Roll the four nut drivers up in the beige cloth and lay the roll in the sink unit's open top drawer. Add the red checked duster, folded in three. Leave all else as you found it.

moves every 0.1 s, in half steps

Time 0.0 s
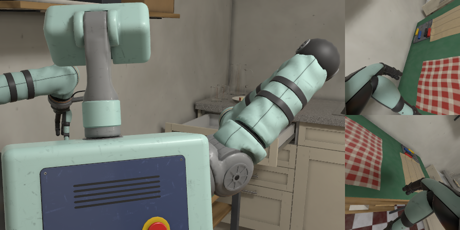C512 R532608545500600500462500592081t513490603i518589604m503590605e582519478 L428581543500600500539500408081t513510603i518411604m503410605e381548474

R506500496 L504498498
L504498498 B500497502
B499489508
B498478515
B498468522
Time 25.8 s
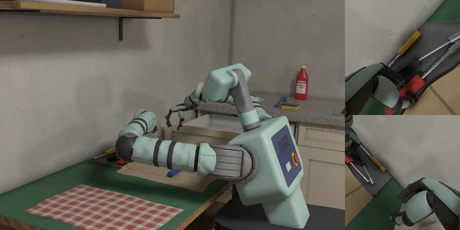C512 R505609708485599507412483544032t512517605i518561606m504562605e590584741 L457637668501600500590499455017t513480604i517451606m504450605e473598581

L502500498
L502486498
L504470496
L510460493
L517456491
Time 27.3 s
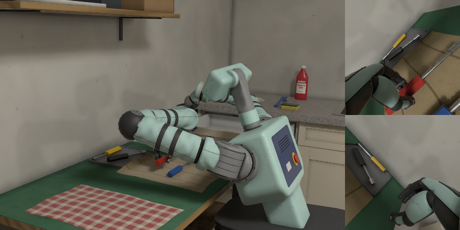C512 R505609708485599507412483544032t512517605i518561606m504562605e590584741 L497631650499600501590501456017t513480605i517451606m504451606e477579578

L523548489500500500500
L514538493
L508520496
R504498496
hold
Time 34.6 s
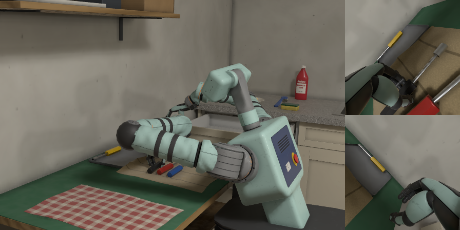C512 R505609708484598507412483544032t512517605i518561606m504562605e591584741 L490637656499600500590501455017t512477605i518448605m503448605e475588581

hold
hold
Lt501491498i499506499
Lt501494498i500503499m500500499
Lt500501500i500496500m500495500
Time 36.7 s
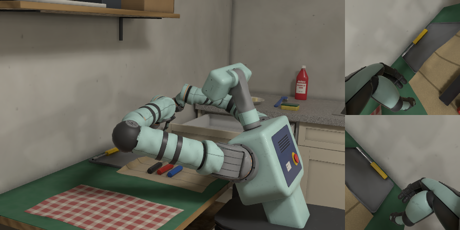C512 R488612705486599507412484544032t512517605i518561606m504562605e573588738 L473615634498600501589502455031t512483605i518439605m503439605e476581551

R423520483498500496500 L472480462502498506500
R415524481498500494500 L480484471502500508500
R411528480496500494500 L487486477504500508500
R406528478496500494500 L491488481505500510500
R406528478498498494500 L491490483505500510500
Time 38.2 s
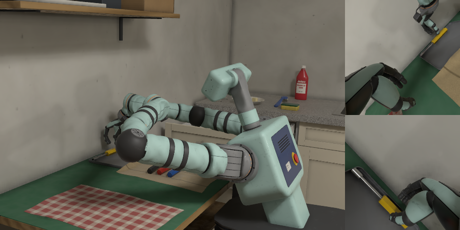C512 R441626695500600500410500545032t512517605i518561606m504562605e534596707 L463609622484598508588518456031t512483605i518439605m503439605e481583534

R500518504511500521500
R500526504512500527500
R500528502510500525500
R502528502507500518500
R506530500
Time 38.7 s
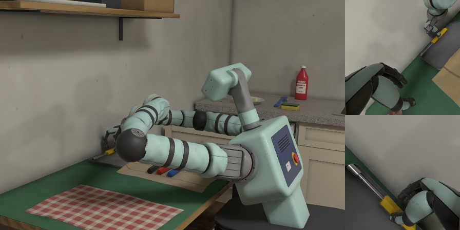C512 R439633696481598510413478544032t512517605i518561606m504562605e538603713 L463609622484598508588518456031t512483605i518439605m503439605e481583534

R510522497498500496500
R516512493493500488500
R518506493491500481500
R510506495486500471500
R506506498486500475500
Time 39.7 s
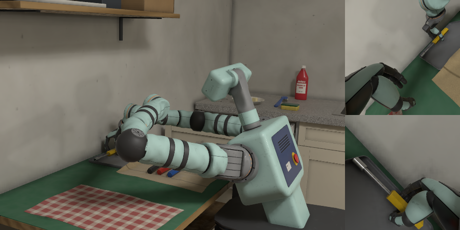C512 R441637695500600500411500545032t513517605i518561606m504561605e535602709 L463609622484598508588518456031t512483605i518439605m503439605e481583534

Ri500493500m500495500
Rt500505500i500492500m500494500
Rt500505500i500492500m500494500
Ri500492499m500494500
Rt500502499i500495498m500499499
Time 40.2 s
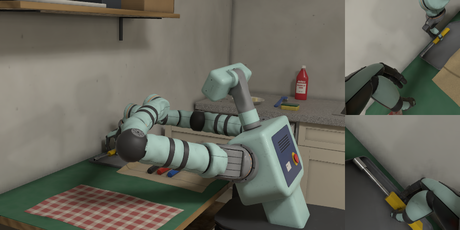C512 R441637695500600500411500545020t513523605i518555607m504555606e535602709 L463609622484598508588518456031t512483605i518439605m503439605e481583534

Rt500506498i500493498m500499499
Rt500510497i500493498m500498499
Rm500498499
Rt501509498m500497499
hold
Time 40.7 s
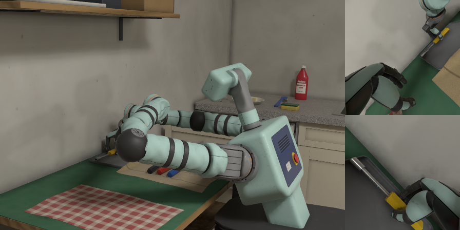C512 R441637695500600500411500545017t512524604i518553606m503554605e535602709 L463609622484598508588518456031t512483605i518439605m503439605e481583534

hold
R506488500
R508472499
R518456495
R529448488
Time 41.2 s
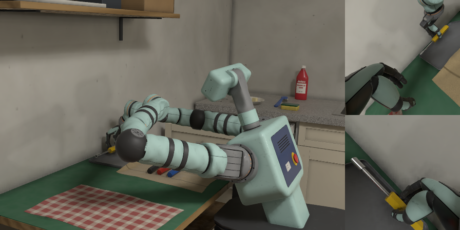C512 R442632694500600500411500545017t513523604i518552606m503554605e535600710 L463609622484598508588518456031t512483605i518439605m503439605e481583534

R549456477
R570474468e520490527
R588490462e528492536
R598498460
R600500458
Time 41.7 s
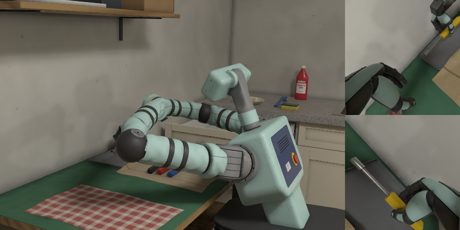C512 R459626687499600501411499545017t513523604i518552606m503554605e544594720 L463609622484598508588518456031t512483605i518439605m503439605e481583534

R599502456
R599502456
R594508460
R572526467
R549544477
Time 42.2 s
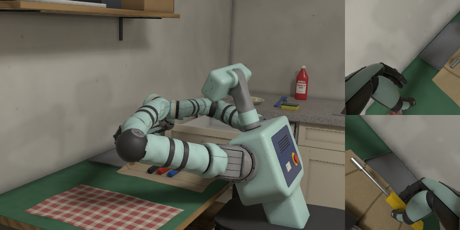C512 R484628676498600500411498545017t513523604i518552606m503554605e551590726 L463609622484598508588518456031t512483605i518439605m503439605e481583534

R527548486
R514540493
R508522496t502509498
R506506498
hold
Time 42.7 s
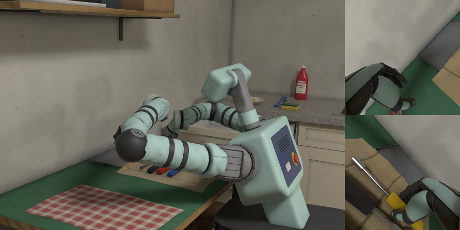C512 R489637674500600500411500545017t513524604i518552606m503554605e551593727 L463609622484598508588518456031t512483605i518439605m503439605e481583534

hold
Rt501506498i499495498m500498499
Rt500502500i500498500m500499500
Rt500499500i500501500m500501500
Rt500499500i500501500m500502500
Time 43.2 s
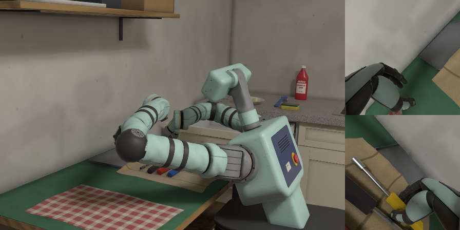C512 R489637674500600500411500545019t513522605i518553606m503554605e551593727 L463609622484598508588518456031t512483605i518439605m503439605e481583534

Rt500499500i500502500m500502500
Rt500498500i500503500m500503500
Rt500494500i500507500m500506500
Ri500507499
Rt500497500i500505499
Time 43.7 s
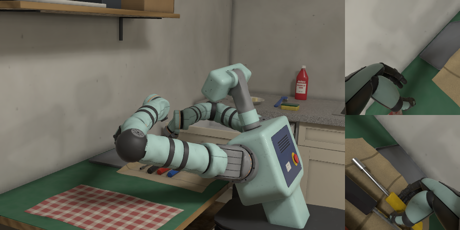C512 R489637674500600500411500545031t513517605i518561606m503560605e551593727 L463609622484598508588518456031t512483605i518439605m503439605e481583534

Rt499500500
R504496498t500501500
R504474498i500499500
R502452502 L504502504
R505450516502500502500 L507510516
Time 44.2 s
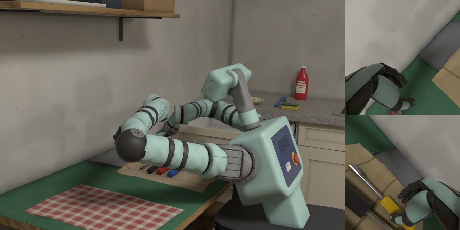C512 R489631675500600500411500545031t513517604i518561605m503561605e552590727 L463610623484598508588518456031t512483605i518439605m503439605e480583535

R510460531502500504500t500497500i500503500m500503500 L508522532498500498500t500502500i500498500m500498500
R513476551502500506500t500492500i500509500m500509500 L511540553496500494500t500508500i500492500m500492500
R516488569502500508500t500487500i500513500m500513500 L514552569496500492500t500513500i500487500m500488500
R517492579504500508500m500510500 L515558575496500492500
R517494573504500508500 L514554571498500492500i500494500m500494500
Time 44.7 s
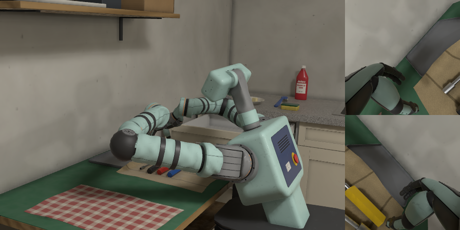C512 R491626690494600503411494545053t513507605i518572605m503572606e565590735 L465621637490599504589511456052t512493605i518428606m503428605e474588551

R513496543 L513532541
R507498512502500502500 L507510512
hold
hold
hold
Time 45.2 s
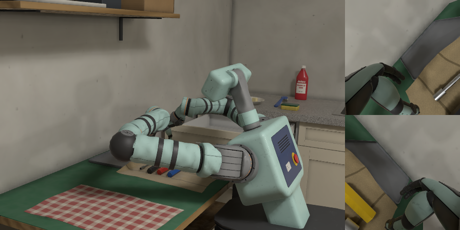C512 R493626696492600504411491544057t513504605i518574605m503574605e570591738 L466626643492600504589509456057t512496605i518426606m503426605e473590557

hold
L504498500
L504498500
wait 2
R510530493496500494500 L508530498496500492500
R515558489493500488500 L512560495493500486500
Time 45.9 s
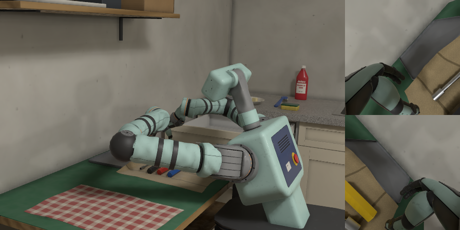C512 R493627695492600504411491544057t513504605i518574605m503574605e570592738 L466626643492600504589509456057t512496605i518426606m503426605e473591558

R511556491495500490500 L510560495495500490500
R508540494 L506542496
R506520496498500498500 L504520498500500498500
hold
L504500498
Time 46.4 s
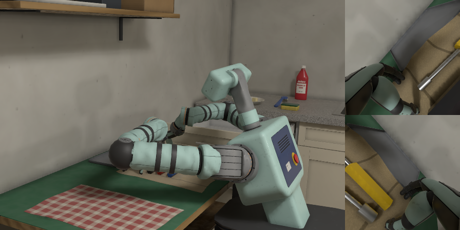C512 R495638694499600500411499545057t513504604i518574605m503574605e570596738 L468638642499600500590501455057t512495604i518426606m503426605e472596558

Lt501500500
Lt501501500
R502500498
R502502498t500503500i500496500m500497500 Lt501497500i500502500m500503500
Rt500505500i500494500m500495500 Lt500495500i500504500m500505500
hold
Rt500505500i500494500m500495500 L502502500t500495500i500504500m500505500
Rt500505500i500495500m500495500 Lt500495500i500504500m500505500
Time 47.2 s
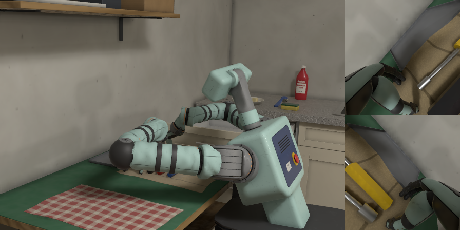C512 R495638694499600500411499545051t513506604i518568605m503572605e569596738 L468638642499600500589501455052t512494604i518430606m503429605e472596558

Rt500505500i500495500m500495500 Li500505500m500505500
Rt500505500i500495500m500495500 Li500505500m500505500
Rt500505500i500495500m500495500 Li500505500m500505500
Rt500505500i500495500m500495500 Lt501495500i500505500m500505500
Rt500505500i500495500m500495500 Lt501499500i500506500m500505500
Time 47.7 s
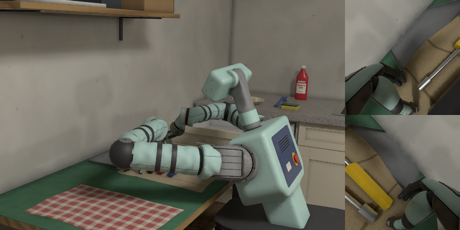C512 R495638694499600500411499545044t513509604i518560605m503569606e569596738 L468638642499600501589501455046t512492604i518435606m503432605e472596558

Rt500505500i500496500m500495500 Li500506500m500505500
Rt500505500i500496500m500494500 Li500506500m500505500
Rt500505500i500495500 Li500507499m500506500
Rt500505500m500499499 Li500503499m500506500
Rt500506500i500495500 Lm500506500
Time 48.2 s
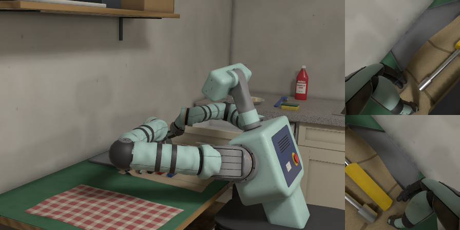C512 R495638694498600500411498545036t513511605i518553605m503566606e569596738 L467638642499600501590502455040t513492604i518439606m503439606e472596558

Ri500495500 Lm500506500
Rt500506500i500495500 Lt500494500i500503500m500502499
Rt500506500i500495500 Lt500487499i499508499m500505498
Ri500495500 Lt501480497i499512497m501507497
Rt500501500i500495500 Lt501479496i499512497m500508498
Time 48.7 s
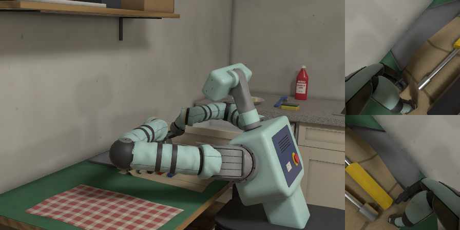C512 R495638694499600500411499545030t512514605i518546606m503567605e569596738 L468638642499600501589501455027t513485604i517447604m503444604e472596558

Ri500494500 Lt501482496i500509497m500507498
Ri500494499 Lt501489497i500507498m500506499
Ri500494498 Lt501493499i500505499m500505500
Rt501511498i499496498m500498500 Lt500495499i500505499m500505500
Rt501519497i498493497m500495500 Lt500494499i500505499m500504500
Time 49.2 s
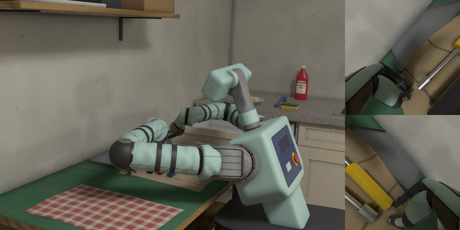C512 R495638694499600500411499545027t512513605i518538604m503566605e569596738 L468638642499600500590501455001t514468601i517456602m503453603e472596558

Rt500503500i500501501m500499501 Lt500493498i500507498m500504499
Ri501501501m500496501 Lt500492498i500508498m500504500
Rm500495500 Lt500491497m500504500
Rm500495500 Li499509497
Rm500494500 Lt501489497i499510497m500503500
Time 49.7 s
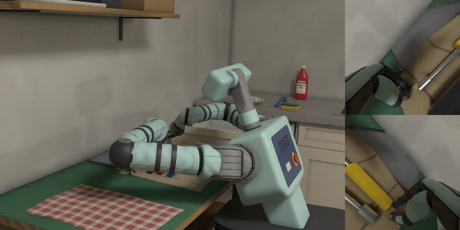C512 R495638694499600500411499545018t513519604i518538604m503561605e569596738 L468638642499600501590501455000t513467602i518457604m503458603e472596558

Rm500495500 Lm500503499
Rm500495500 Lt502489496i498511496m501503499
Rm500494500 Lt502488496i497511496m501504499
Rm500494499 Lt502487495i498512495
Rt500506499i499499499m500498499 Lm500504499
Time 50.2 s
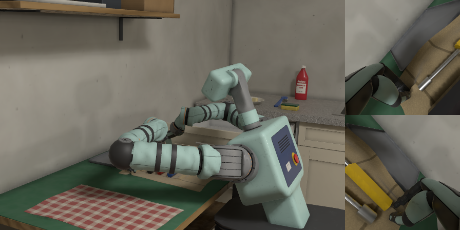C512 R495638694498600500411498545017t513517605i518537604m503556606e569596738 L468638642499600501590501455000t510468603i515459604m504460604e472596558

Rt501514497i499494497m500496498 Li501512495m500505498
Rt501520495i498491495m500496498 Lt503485495
Rt502521494i499493496m500495498
Lt504484494i498510495m500506498
Rm500497499 Lt504484494
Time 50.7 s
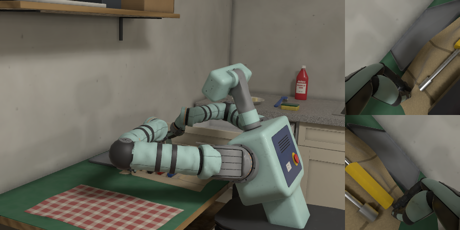C512 R495638694499600500411499545004t513525603i517534603m503550603e569596738 L468638642499600501589501455000t511468603i518462604m504460604e472596558

Rt502517495 Li498511495
Lm501506497
Lt504483494
Ri499491495m500499500 Lm501507497
hold
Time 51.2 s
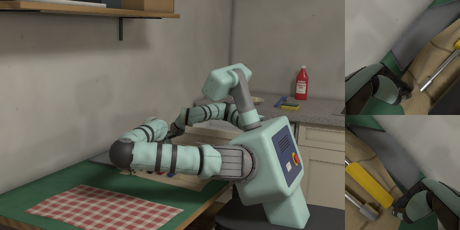C512 R495638694499600500411499545003t513527604i517536603m503548603e569596738 L468638642499600501590501455000t511468604i518463604m503461605e472596558

Rt502516494 Lt504482493
Rm500499500 Li498511494m502508496
hold
R502498498 L504500498
R506488496 L508492496
R510478493 L512480495500500498500
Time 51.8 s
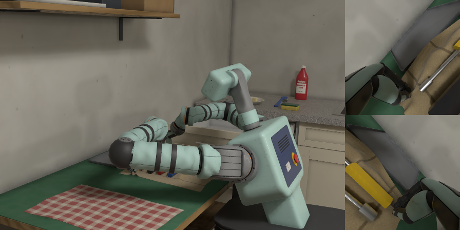C512 R495637694499600500411499545001t512527603i517536603m503546603e570595738 L468637642499600500590501455000t510468604i517463604m502461606e472595557

R512470493500500498500t502516495 L514472495
R512472493 L514472495
R508482496 L510482495498500498500
Rm500499500
R502498498 L502500500500500500500
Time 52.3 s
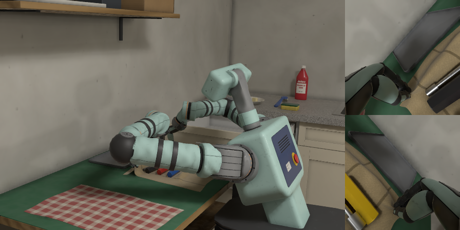C512 R497632693500600500411500545000t512529603i517536603m503546603e570592738 L470632641501600500590499455000t510468604i517463604m502461606e473591557

hold
hold
hold
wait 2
R517480491 L519480491
R535460482 L537460482
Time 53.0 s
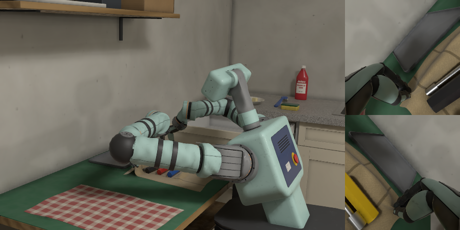C512 R498631693500600500411500545000t512529603i517536603m503546603e571591738 L471631640500600500589500455000t510468604i517463604m502461606e473590557

R545454475t503515495 L545454477
R548462473500500498500 L549462477
R552484473498500494500 L553482475498500494500
R556504470495500490500 L556502472495500490500
R554518471493500486500e498512504 L555518475493500488500
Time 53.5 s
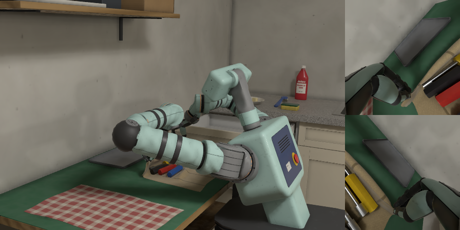C512 R512624686502600499411503545000t512530603i518537604m503546603e575582738 L484624634503600499589497455000t510467604i517463604m502461606e475581554

R548526473493500486500 L551528477493500486500
R539534478493500488500 L541536481493500486500e490532507
R529536482493500488500 L529534484493500488500
R517522489 L517522491
hold
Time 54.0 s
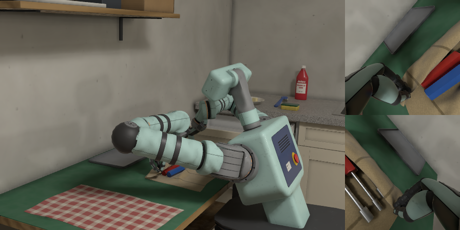C512 R521632681512599493411514544000t511530603i518537604m503546603e575585738 L493632629513599494589486456000t510467604i517463604m502461606e475583555

R504500498
L504498500
hold
hold
R504498496 L506498498m502507496
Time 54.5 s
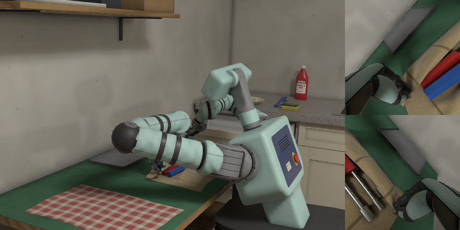C512 R521632681512599493411514544000t511530603i518537604m503546603e575585738 L494632629513599493589486456000t510467604i517463604m502461606e475583555

R506498496t502509497i499496498m500503501 L508498498t504489496i499504498m501502498
R508498496t502499500i500511502m500508502 L508500498t503502499i500490501m501490499
R508500494t501492501i500519502m500511503 L508500498t502511501i500483502m501485500
R508500494t502490501i500518501m500509502 L510498495t503513501i501481501m501486500
R508498494i500514500 L510498495t501511501m501488500
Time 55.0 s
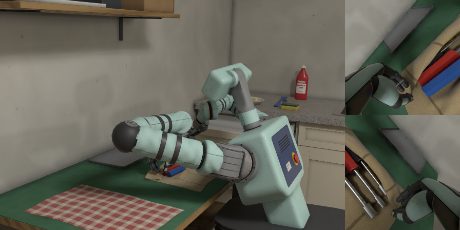C512 R522632681512599493412514544016t513525604i517552605m503555605e575584738 L495632628513599493589486456013t513474604i517449605m503449605e475582555

Ri500506500 L508500498t500505500
R506494496t500499500i500502500 L508496498t499500500i500499500m500498500
R502474494502500502500t500494500i500505500m500506500 L502474498502500502500t500505500i500495500m500495500
R491454491502500506500t500489500i500510500m500511500 L494454496502500506500t500510500i500490500m500490500
R470458474502500506500t500484500i500515500m500515500 L477456483502500508500t500515500i500485500m500485500
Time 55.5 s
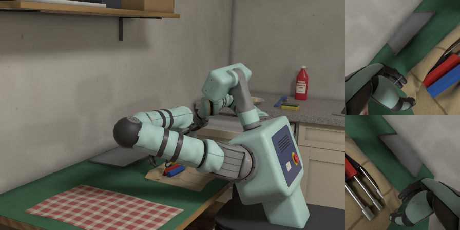C512 R521626679510599494411511545038t513514604i517565605m503565606e575581737 L494626628510599495589489456036t513485604i518436605m503436605e476579554

R451472455504500506500m500512500 L460472470504500506500t500513500i500488500m500487500
R434482440504500506500 L447486459504500504500
R428488432502500506500 L441490454502500506500
R427492430502498506500 L441490452502500506500
R428492432502498508500e416524441 L443490453502498506500
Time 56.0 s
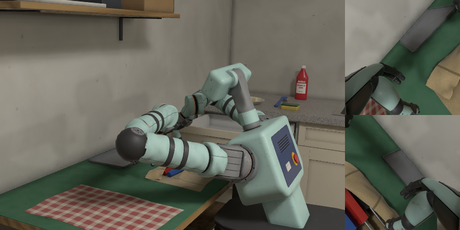C512 R502622663506600498411506544057t513504604i517574605m503574606e553576723 L478622616505600498589494455057t513495604i518426605m503426605e481582535

R428490432501500508500 L441492454502498506500
R428492432501500508500 L441492456502500506500
R428492432502498508500 L441490456502500506500
R432492438 L445492457502500506500
R460494462500500506500 L468494474
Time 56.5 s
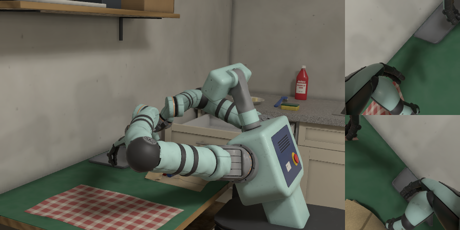C512 R482620645502600500410502544057t513504604i517574605m503574606e537576703 L461620604501600500590499456057t513495604i518426605m503426605e489585519

L494496492
R504500502
R504500502
hold
hold
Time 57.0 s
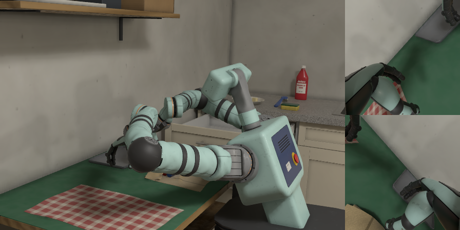C512 R481620645500600500410500544057t513504604i517574605m503574606e535577702 L461620604501600500590499456057t513495604i518426605m503426605e490584518

B498498500
B491493500
B481485499
B472477499
B464470499
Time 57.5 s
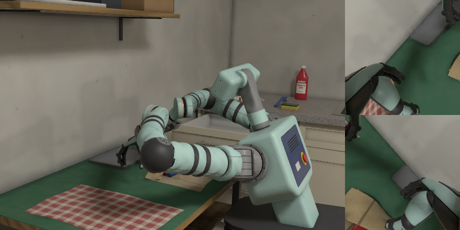C512 R493620648500600500410500544057t513504604i517574605m503574606e545576705 L473620607501600500590499456057t513495604i518426605m503426605e500584520

B457466499
L502498502 B453462499
B452460499
B452461499
B454463499
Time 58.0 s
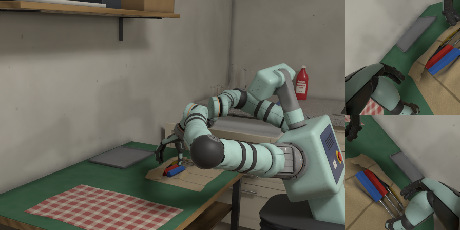C512 R526620656500600500411500545057t513504604i517574605m503574606e577577712 L506620615501600500589499455057t513495604i518426605m503426605e531584528

B458466500
B464471500
B472478499
B481485499
B491493500
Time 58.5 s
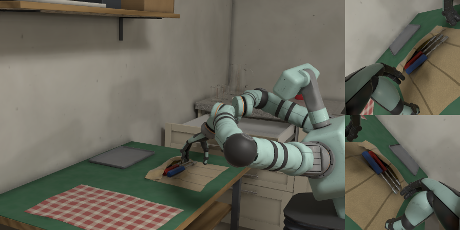C512 R546620661500600500411500545057t513504604i517574605m503574606e599577717 L526620620500600500589500455057t513495604i518426605m503426605e553585533

hold
hold
hold
hold
hold
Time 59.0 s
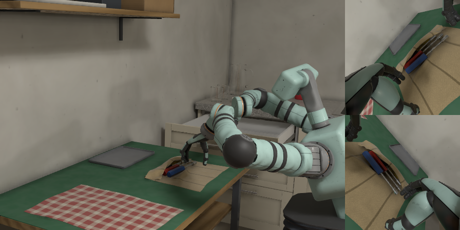C512 R545620660500600500411500545057t513504604i517574605m503574606e600577717 L525620619501600500589500455057t513495604i518426605m503426605e554584533

hold
hold
R502532496 L502532496500500502500
R503560492500500502500 L501560490
R503566492 L501566490502500502500
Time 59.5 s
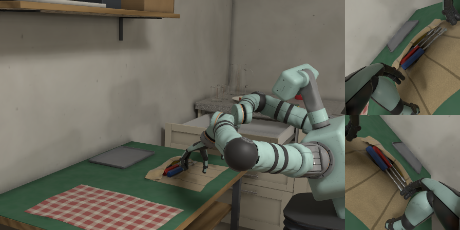C512 R545628659499600500411499545057t513504604i517574605m503574606e599581716 L525629618500600500589500455057t513495604i518426605m503426605e554586531

R503560492500500502500 L501560492502500504500
R506548494 L502546494
R506532498500500502500 L504532498
R504518500 L504516500
hold
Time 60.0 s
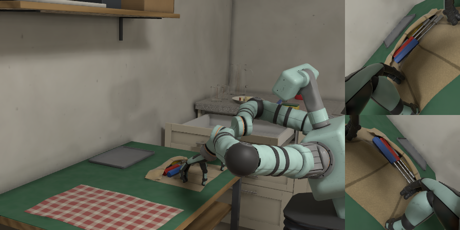C512 R545638658498600501411498545057t513504604i517574605m503574605e597587716 L525638617498600501589502455056t512495604i518426605m503426605e555589530

hold
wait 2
Rt500504500i500497500m500497500 Lt501496500i500503500m500503500
R504504500t500507500i500495500m500495500 Lt501494500i500505500m500505500
hold
Ri500495500 L502504502t500493500i500505500m500505500
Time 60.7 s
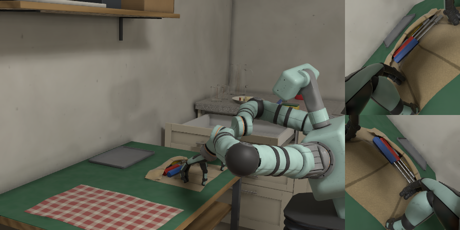C512 R545638658498600501411498545054t513505604i517570605m503573605e597587716 L525638617499600501589501455052t512494604i518430605m503429605e555589530

Ri500495500m500495500 Li500505500m500505500
Rt500506500i500495500m500495500 Lt501498500i500505500m500505500
Rt500502500i500495500 Li500505500m500505500
Ri500495500m500498500 Li500505500m500505500
Ri500495500m500499500 Lt501498501i500505500m500505500
